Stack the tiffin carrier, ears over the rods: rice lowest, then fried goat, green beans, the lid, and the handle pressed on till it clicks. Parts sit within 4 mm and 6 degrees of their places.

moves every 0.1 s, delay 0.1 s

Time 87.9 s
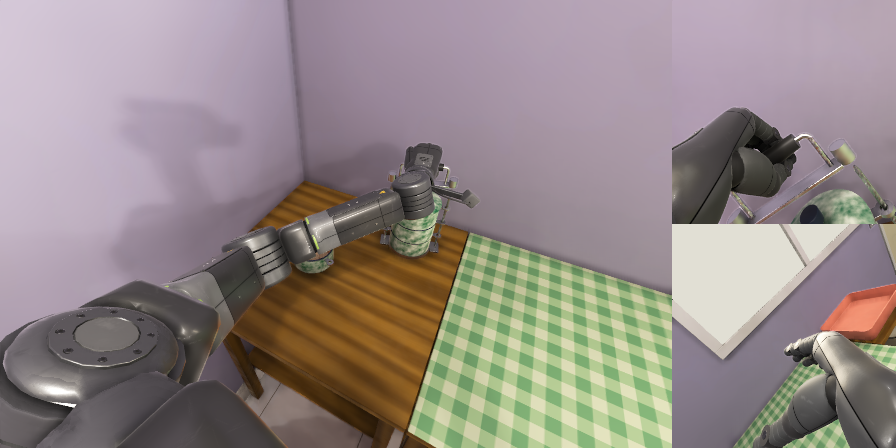C543 R634555227502526597600495499096t515488623i521606624m504606625r487607622l472604602e586619164 L557604412523572565476569432000t515452620i521447625m504451622r488451621l472447609e466599337 E538542

L499500500i498529483
L500501499500500501500t510476486
L500503498500501501500
L501505498
L500507499t510476487
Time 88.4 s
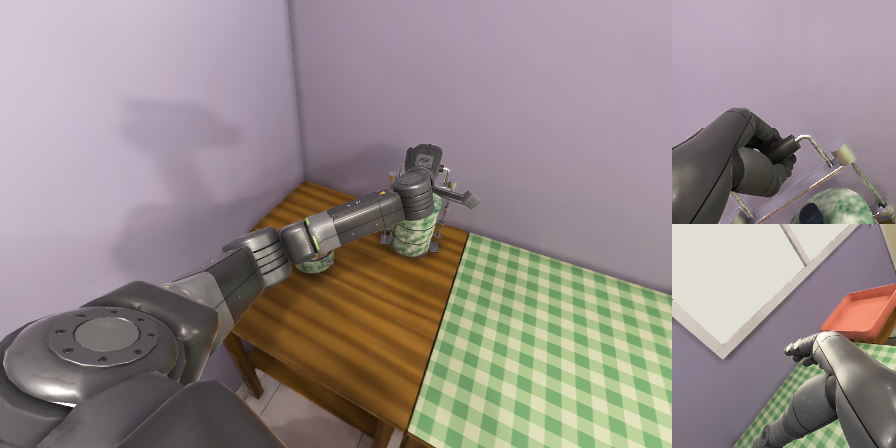C543 R634555227502526597600495499096t515488623i521606624m504606625r487607622l472604602e586619164 L557605412523572565475569432000t515452620i521447625m504451622r488451621l472447609e466600337 E538542

L500508500l501500500
L499508500
L499507500
L499505500
Ll499500500
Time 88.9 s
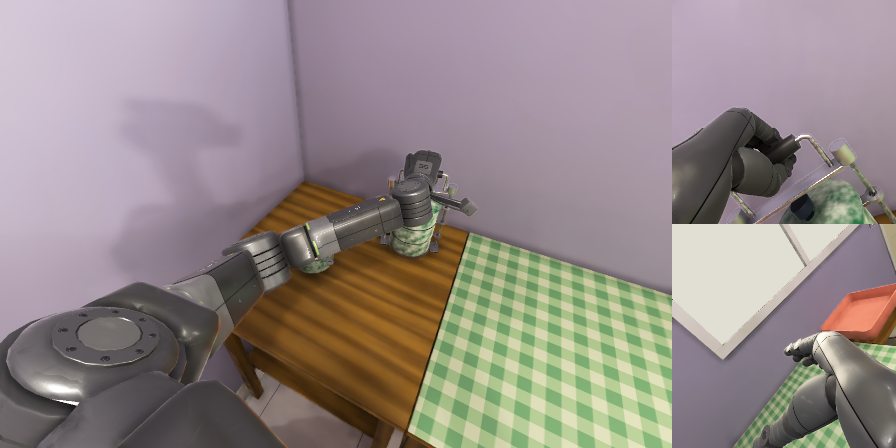C543 R634555227502526597600495499096t515488623i521606624m504606625r487607622l472604602e586619164 L557609411523572565475569432000t515452620i521447625m504451622r488451621l473447609e466601336 E538542

hold
hold
L499500500t505487495i499516493m500502499
Lt500501500i500501500m500501500l501500500
Li498499500m500499500r500499500l500499500
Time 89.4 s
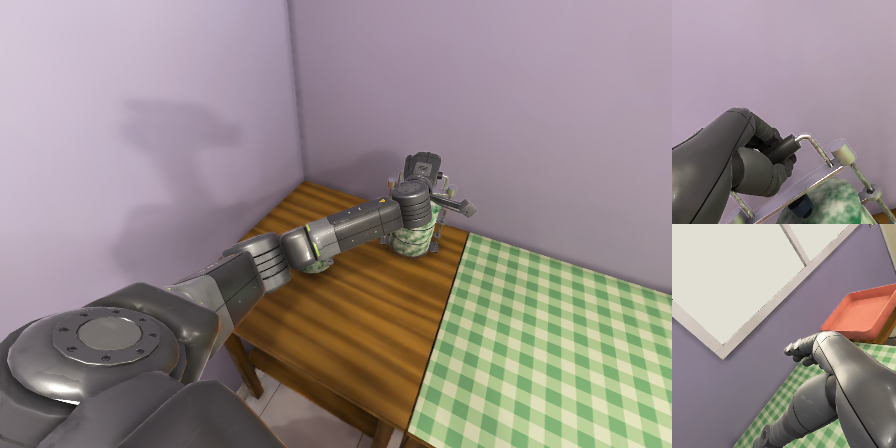C543 R634555227502526597600495499096t515488623i521606624m504606625r487607622l472604602e586619164 L557609412523573565475569432000t516452620i523447625m504451622r488451621l472446609e466601336 E538542

Lt499503500i495496500m500498500r500498500l501498500
Lt500503500i498498499m500497500r500497500l500497500
Lt500504500i499498499m500496500r500496500l500497500
Lt500513503i500492500m500488502r500489500l500490500
Lt499521504i500486501m500482503r500484501l500488500
